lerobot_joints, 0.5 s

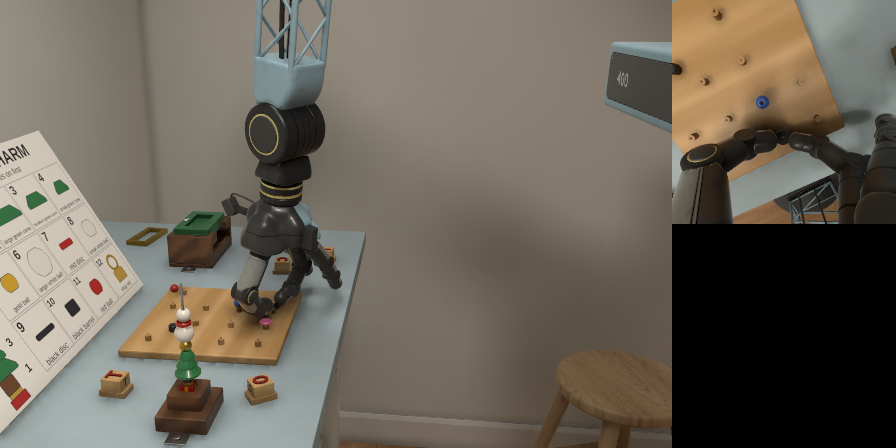R joints 8 58 -6 115 26 0 86, 617 -153 823, 10 -10 -99, -55 -84 3, 13, tips 0 -20 158, 30 118 162, 0 16 160, -30 118 163. Torso joints 679. Base. Camera 482 778 1261, 4 -95 -31, -100 -4 0
{"j1.pos": 8.2, "j2.pos": 57.8, "j3.pos": -5.7, "j4.pos": 115.4, "j5.pos": 26.0, "j6.pos": 0.1, "j7.pos": 86.1, "grip.pos": 8, "thumb_x.pos": 0.0, "thumb_y.pos": -20.2, "thumb_z.pos": 157.8, "index_x.pos": 30.3, "index_y.pos": 118.3, "index_z.pos": 162.3, "middle_x.pos": 0.0, "middle_y.pos": 15.6, "middle_z.pos": 160.0, "ring_x.pos": -30.3, "ring_y.pos": 117.9, "ring_z.pos": 162.5, "t1.pos": 678.7, "forward.pos": 0.0, "left.pos": 0.0, "turn_left.pos": 0.0}

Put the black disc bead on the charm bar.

{"j1.pos": 7.8, "j2.pos": 56.8, "j3.pos": -6.1, "j4.pos": 116.0, "j5.pos": 26.1, "j6.pos": 0.7, "j7.pos": 86.1, "grip.pos": 0, "thumb_x.pos": 0.0, "thumb_y.pos": -16.2, "thumb_z.pos": 155.9, "index_x.pos": 30.3, "index_y.pos": 107.5, "index_z.pos": 169.4, "middle_x.pos": 0.0, "middle_y.pos": 10.7, "middle_z.pos": 158.0, "ring_x.pos": -30.3, "ring_y.pos": 109.0, "ring_z.pos": 169.2, "t1.pos": 678.7, "forward.pos": 0.0, "left.pos": 0.0, "turn_left.pos": 0.0}
